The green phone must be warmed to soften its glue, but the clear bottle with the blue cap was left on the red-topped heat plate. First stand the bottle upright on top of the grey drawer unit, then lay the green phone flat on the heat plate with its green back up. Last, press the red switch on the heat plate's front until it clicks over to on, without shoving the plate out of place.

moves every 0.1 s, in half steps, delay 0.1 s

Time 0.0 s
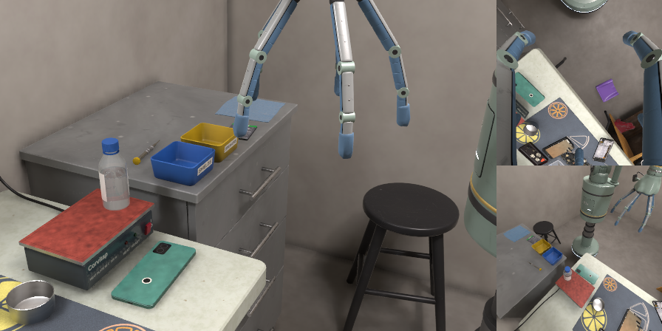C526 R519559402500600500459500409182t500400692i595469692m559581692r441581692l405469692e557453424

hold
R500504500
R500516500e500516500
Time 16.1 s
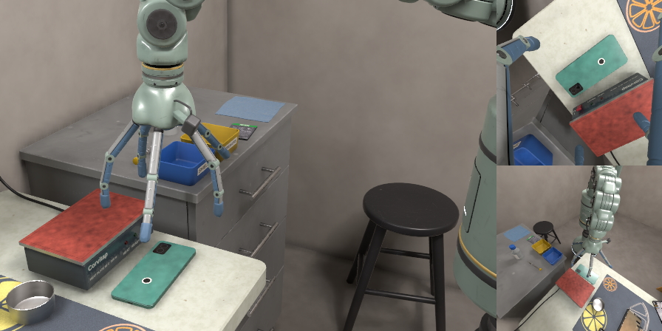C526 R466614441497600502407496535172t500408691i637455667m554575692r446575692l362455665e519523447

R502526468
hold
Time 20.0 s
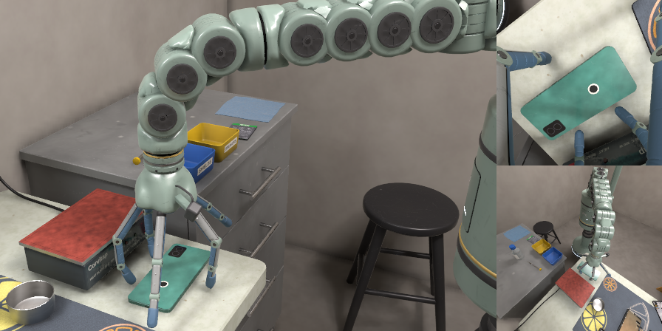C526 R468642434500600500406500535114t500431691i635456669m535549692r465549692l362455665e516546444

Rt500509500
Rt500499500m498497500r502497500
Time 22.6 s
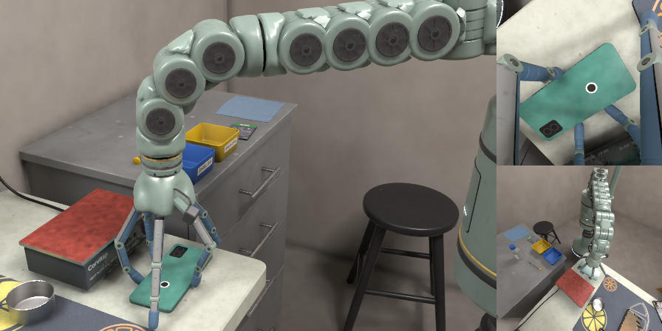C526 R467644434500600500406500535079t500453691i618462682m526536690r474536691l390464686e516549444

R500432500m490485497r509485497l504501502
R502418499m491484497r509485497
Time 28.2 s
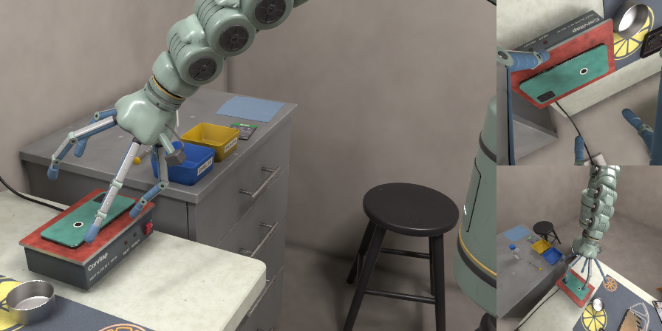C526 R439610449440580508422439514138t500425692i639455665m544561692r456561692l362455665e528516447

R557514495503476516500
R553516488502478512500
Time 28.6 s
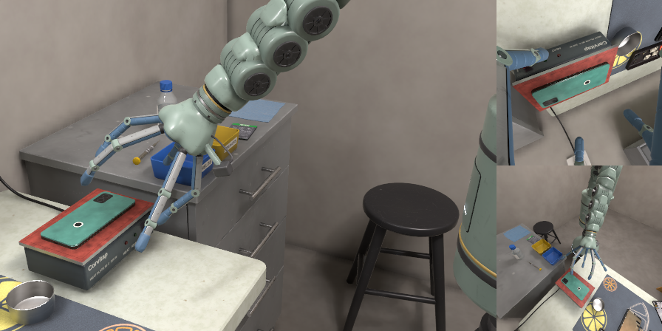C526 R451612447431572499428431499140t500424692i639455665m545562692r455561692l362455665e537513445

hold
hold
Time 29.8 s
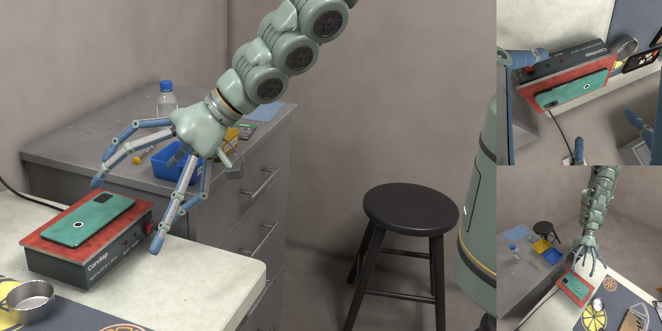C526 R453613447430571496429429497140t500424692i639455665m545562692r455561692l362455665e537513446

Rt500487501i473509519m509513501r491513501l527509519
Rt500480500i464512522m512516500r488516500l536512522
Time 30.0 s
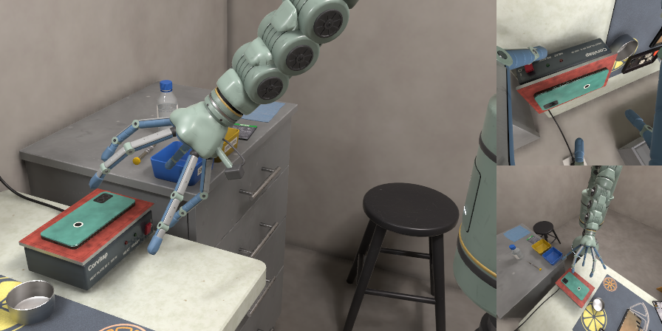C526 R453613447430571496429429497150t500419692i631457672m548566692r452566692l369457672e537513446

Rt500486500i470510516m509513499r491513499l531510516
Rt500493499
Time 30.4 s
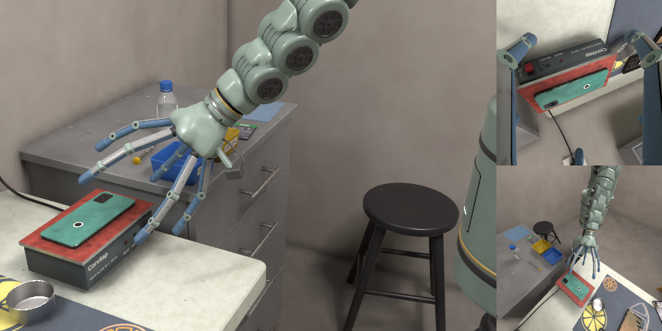C526 R453613447430571496429429497182t500402692i597469691m559581692r441581692l404469691e537513446

hold
hold
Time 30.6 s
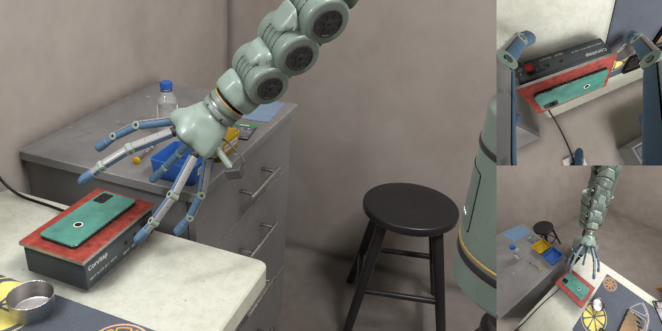C526 R453613447430571496429429497182t500400691i596469692m559581692r441581692l405469692e537513446

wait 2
Re498498507
Re496494514
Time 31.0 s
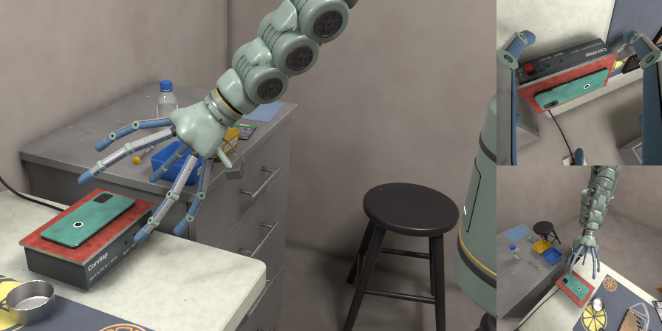C526 R453613447429571496429429497182t500400691i596469692m559581692r441581692l405469692e537513446

Re493494519
Rt500503500i497501500m498497500r502498500l503501500e496496514
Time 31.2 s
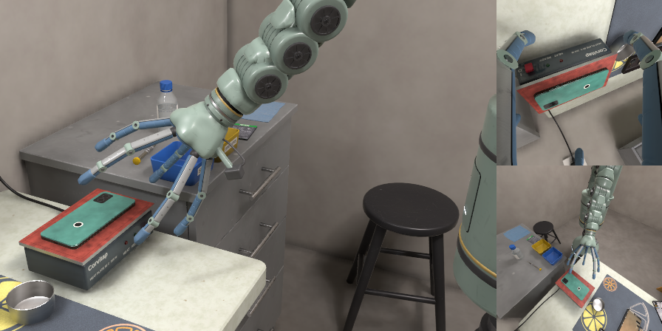C526 R453613447430571496429429497182t500400691i596469692m559581692r441581692l405469692e537513447

R499502503500504500500t500509500i491503500m495493500r505493500l508503500
R498504507501508502500t500512500i489504500m493491500r507491500l511503500
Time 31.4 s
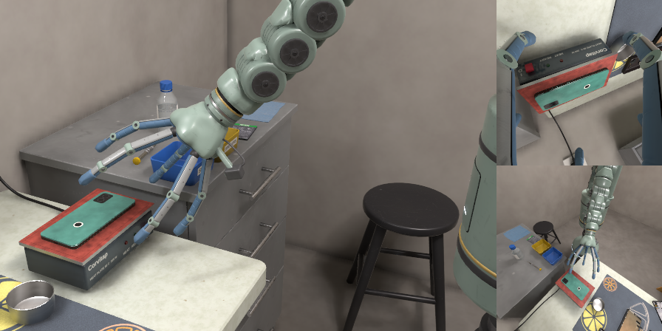C526 R453613447430571497429429497182t500402691i594470692m558579692r442580692l407470692e536513449

R498506513501512502500t500510500i490503500m493491500r506491500l510503500
R495508518500514500500t500507500i490503500m494491500r506491500l510503500
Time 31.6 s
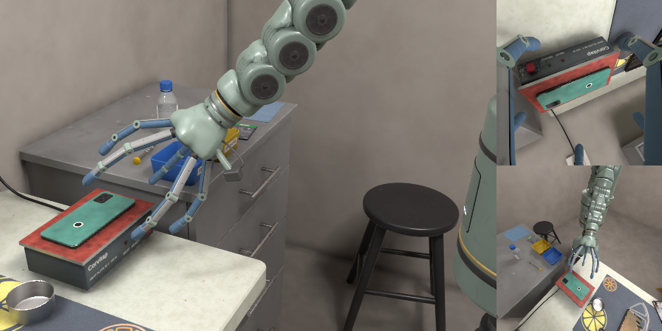C526 R452613448429570499430429499167t500411692i585472692m553573692r447573692l415472692e536513447

R494508521500516500500t500505500i490503500m494491500r506491500l510503500
R494510521501518502500t500506500i490503500m494491500r506492500l510503500e506520473
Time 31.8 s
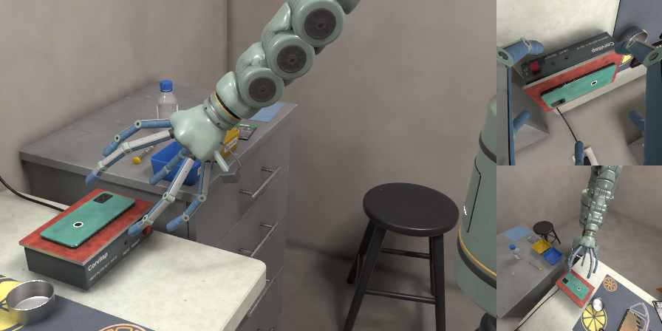C526 R452614450429571503430429503155t500415692i579474692m549567692r451567692l421474692e536515445

R496512522503520501500t500507500i490503500m494491500r506491500l510503500
R496512520500518500500t500507500i490503500m494491500r506491500l510503500
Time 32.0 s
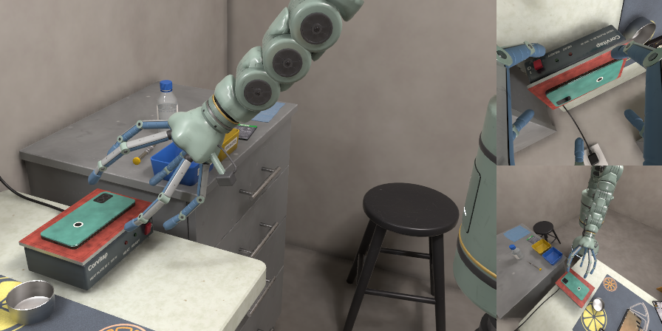C526 R451615453429570508430429508143t500419692i573476692m544561692r455562692l428476692e537517443

R495510518498518501500t500508500i492503500m498497500r502497500l503501500
R491510519499520503500t500508500i497501500m498497500r502497500l503501500
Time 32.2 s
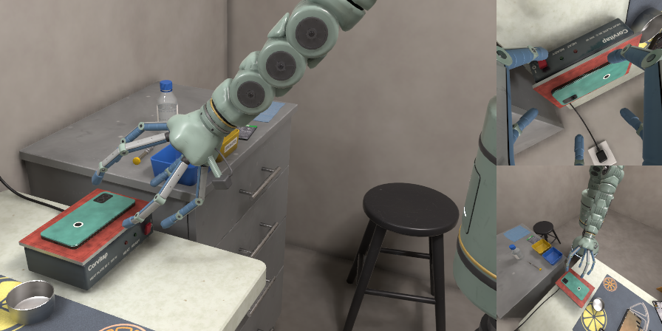C526 R451616455430570511431429511133t500423692i568478692m541557692r458557692l432478692e539520440

R492514521500520500500t500509500i498501500r502498500l503501500
R497518524502518499500t500503501i490503500m493491500r507491500l511504500
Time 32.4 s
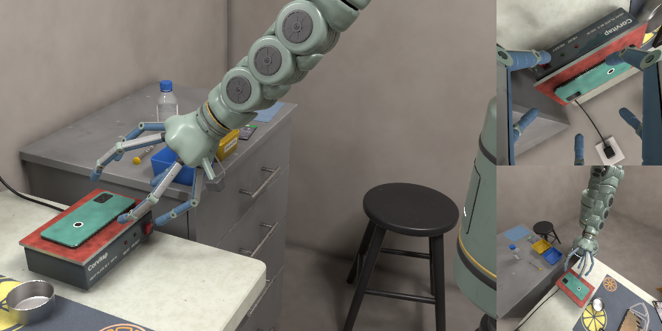C526 R450617457430569516433428516128t500428692i564479692m540556692r459556692l434478692e536520441

R495520523502514499500t500498500i500500499m500500499r500500499l500500499
R491522518502508499500t500501500i501500500m501501500r499501500l499500500
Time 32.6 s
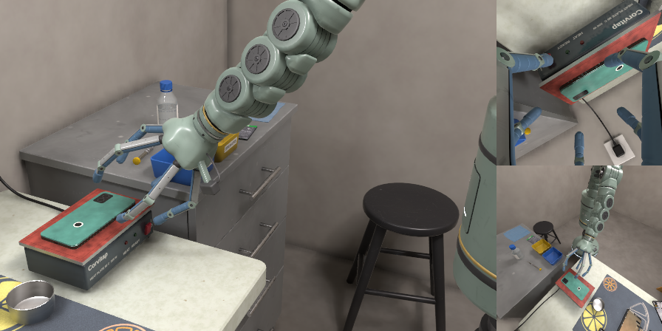C526 R449619460432570522434428521116t500432692i559481692m537551692r463551692l440481692e533521442

R489518512501504502500
R489516506
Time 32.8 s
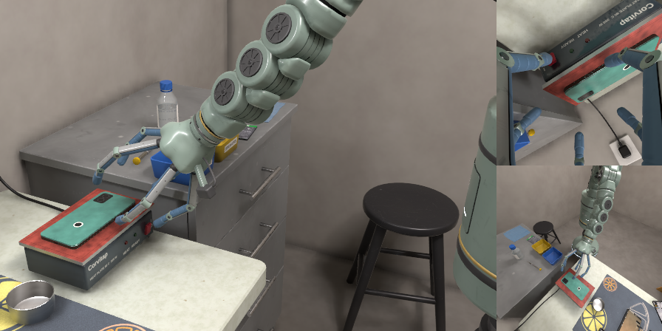C526 R448622462432570523434429522121t500432692i562480692m539553691r461554692l437480692e532523443

R493516504
R496518501
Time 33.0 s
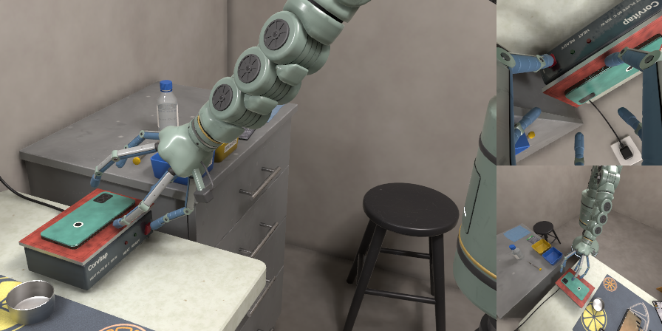C526 R447623462432569524435428523121t500433692i562480692m539554692r461554692l437480692e531525443

R492516502502494499500
R489514504504486499500i502499501
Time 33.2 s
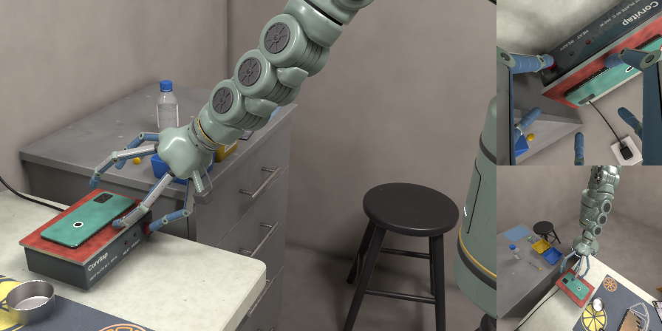C526 R447624462431569522435428523121t500434692i560480691m539554692r461554692l437480692e530526444

R487514506504482499500i504499501
R489514504506482498500t500502500i505498501
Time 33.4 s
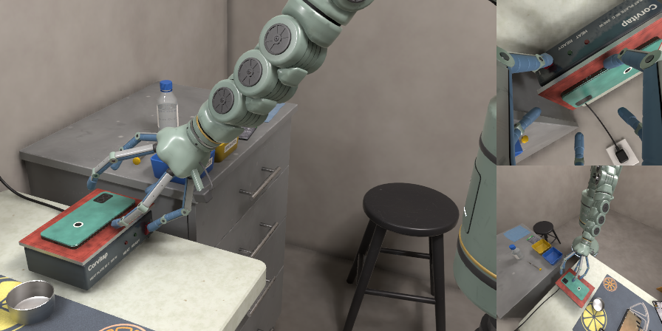C526 R445624462430569518434428519122t500431692i559481691m539554692r461554692l437480692e531526445

R489514504508484498500i507498501
R489512504510486497500t500506500i509497501
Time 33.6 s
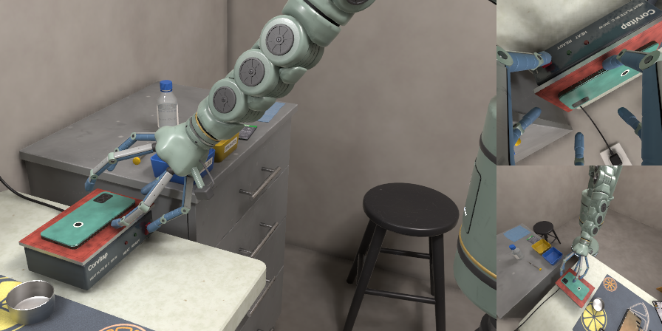C526 R444624462430570514432428515124t500428691i558481691m539554692r461554692l437480692e531527448

R490512503510488499500t500508501
R490512503513488500500t500510501i512496502
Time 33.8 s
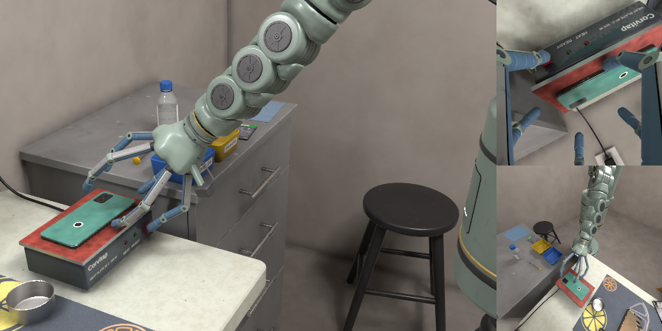C526 R444623461430571512430429511124t500428691i557482691m539554692r461554692l437480692e531527450

R490512503515490500500t500510501i513496501
R490512503515492502500i515495501
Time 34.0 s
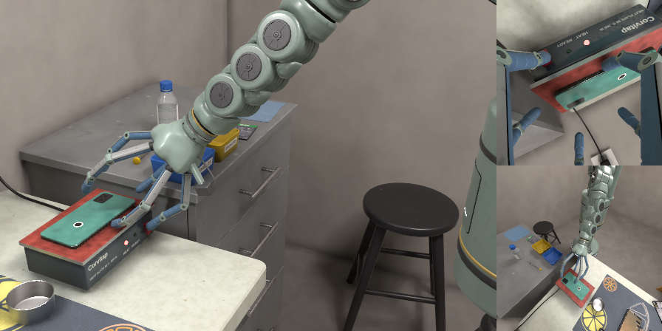C526 R443623461430571511429430507125t500428691i556482691m539554692r461554692l437480692e531527451

R493512504t500513501i518494501
Rt500515501i520494501
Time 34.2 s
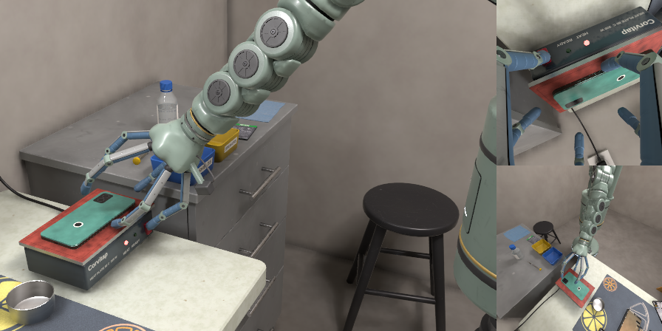C526 R443623461430571511429430505125t500427691i555482691m539554692r461554692l437480692e530526451

R494514506t500516501i521493500
Rt500517500i523493499
Rt500518500i524492499
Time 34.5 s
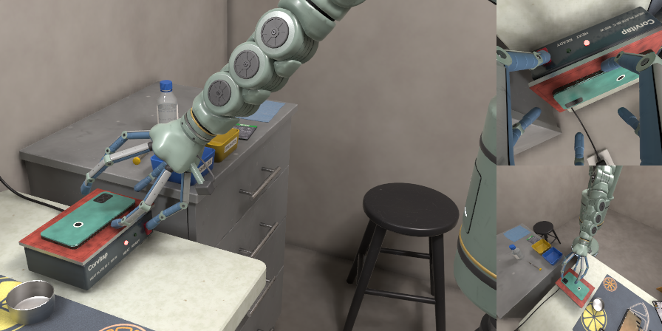C526 R443623461430571511429430505125t500428691i555482692m539554692r461554692l437480692e530526450

R495512506509502503500t500520501i526492499
R502508508505514503500t500520500i528491498
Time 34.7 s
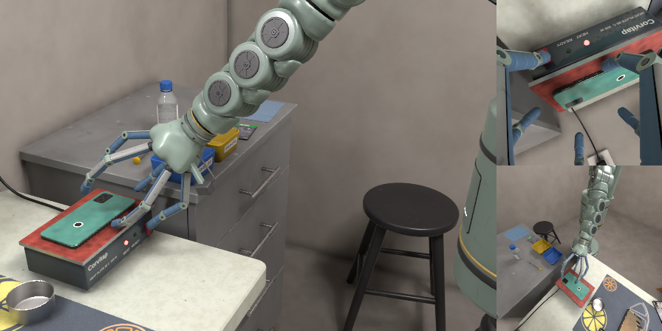C526 R443623461430571511429430505125t500428691i555482692m539554692r461554692l437480692e530526450

R512504505505520503500t500517501i533489497m502503500r498503500l497499500
R518496498t500509501i535489495m505507500r495507500l491497500
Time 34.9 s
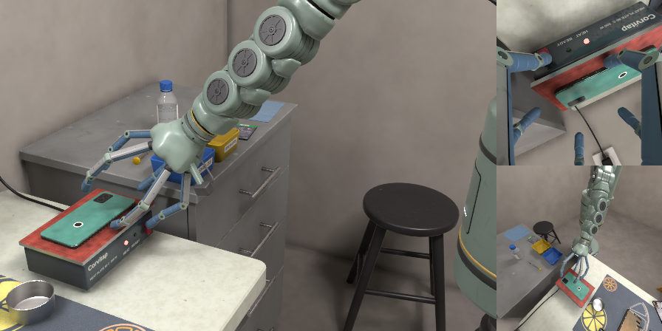C526 R444622462431571515430430511122t500432691i564479692m539554692r461554692l437480692e529525449

R522486491t500494502i534489493m508511500r492511500l486496500
R529474487506500498500t500476501i530490493m510513500r490513500l484495500
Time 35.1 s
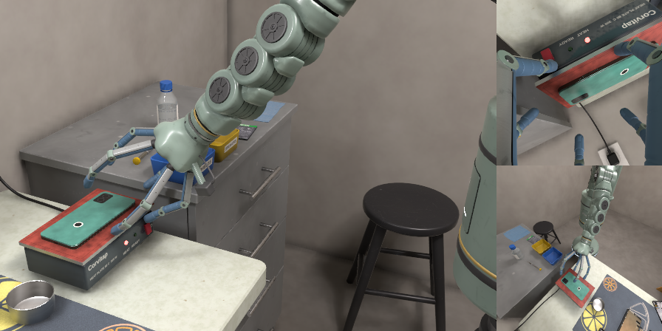C526 R446621461431571518430429512124t500441692i587472689m543559692r457559692l431478692e530523447

R535458485503502495500t500475500i504499501m510514500r490514500l484495500
R538448486501502489500t500476498i494502505m510514499r490514499l484495499
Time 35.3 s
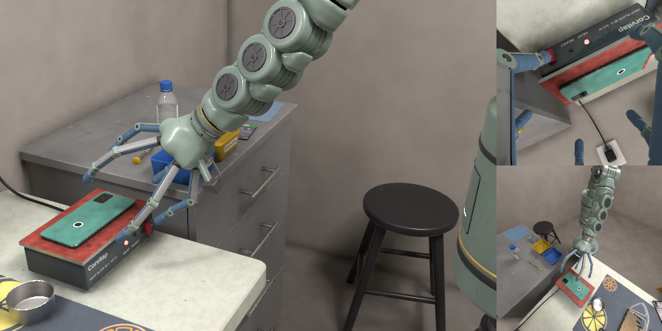C526 R449618460432571519430430512150t500423693i605466685m549568692r451568692l420474692e532521445

R538448486497502484500t500485499i491503506m508511499r492511499l487496499
R536450482496500482500i496501504
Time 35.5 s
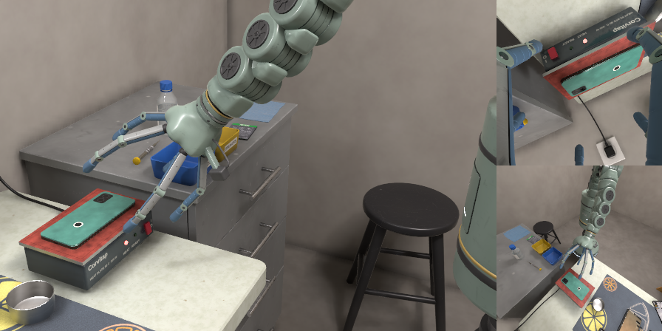C526 R453613459435573519427432512176t500408692i598468689m556577691r444577692l410471692e535514444

R533456483497500484500t500494499
R529468485498500486500
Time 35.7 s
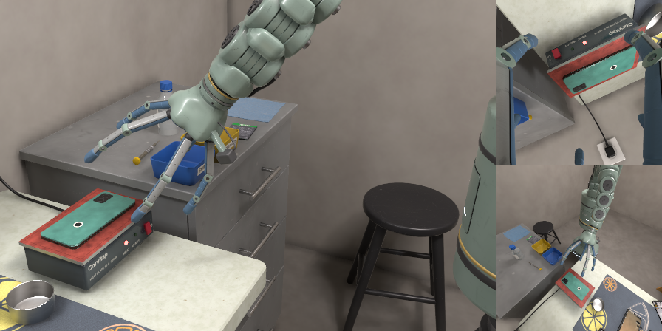C526 R457607457439578518423437513182t500404692i597469691m559581691r441581691l405469691e537507447

R520476490499502490500t500497500i499500500
hold
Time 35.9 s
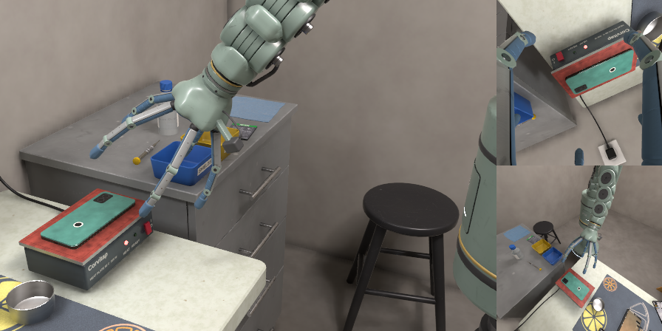C526 R460604455443580517421441514182t500400691i596469692m559581691r441581691l405469691e539503450

hold
R501502502
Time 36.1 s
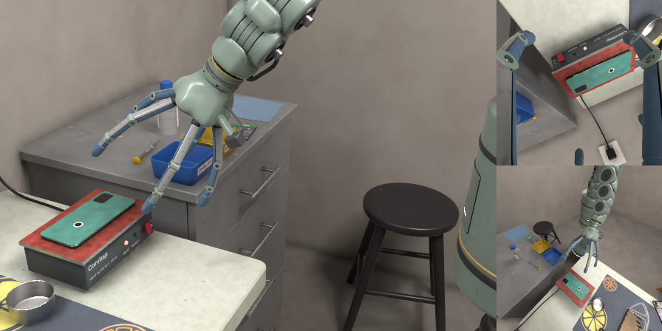C526 R460604455444581517420442515182t500400692i595469692m559581691r441581691l405469691e540502450

hold
hold
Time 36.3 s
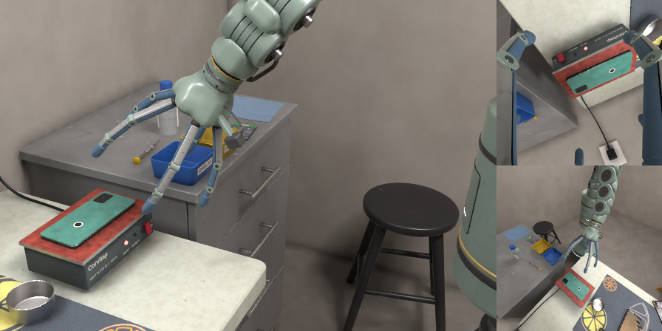C526 R461604455444581517420442515182t500400692i595469692m559581691r441581691l405469691e540502450

hold
hold
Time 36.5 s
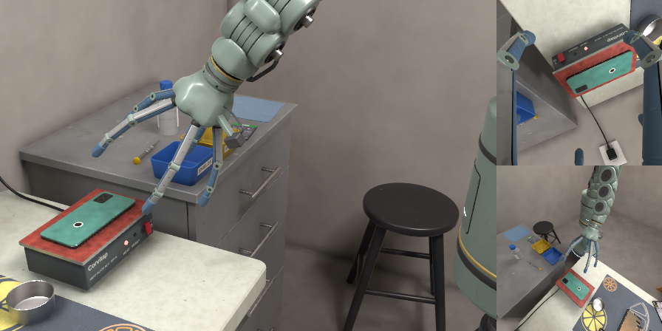C526 R461604455444581518420442515182t500400692i595469692m559581691r441581691l405469691e540502450

hold
hold
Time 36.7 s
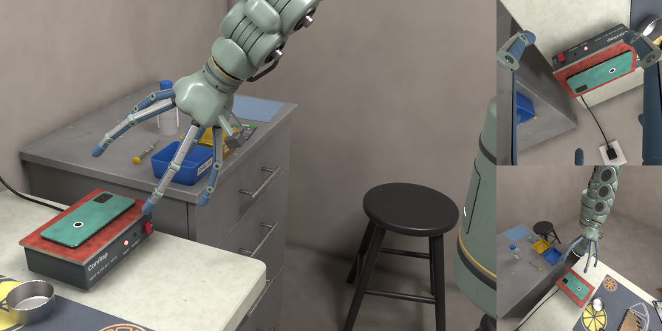C526 R461604455444581518420442515182t500400692i595469692m559581691r441581691l405469691e540502450

hold
hold
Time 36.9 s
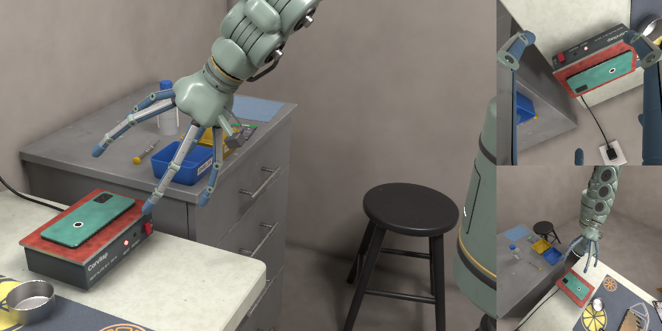C526 R461604455444581518420442515182t500400692i595469692m559581691r441581691l405469691e540502450

done
